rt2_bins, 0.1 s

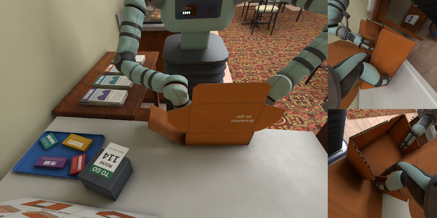R 441 -45 807, 15 -29 -94, 4 96 -29, 18, tips 12 35 104, 17 46 105, 4 85 105. L 430 174 809, 39 2 -92, -7 100 -1, 23, tips 14 -26 103, 18 -62 106, 3 -61 106. Base. Camera 894 -72 1324, -75 -9 -66, -8 100 -6

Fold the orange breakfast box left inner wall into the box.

0 128 128 128 128 128 128 245 128 128 128 128 128 128 128 128 128 128 128 129 127 126 128 232 128 127 128 128 129 128 128 129 127 128 128 128
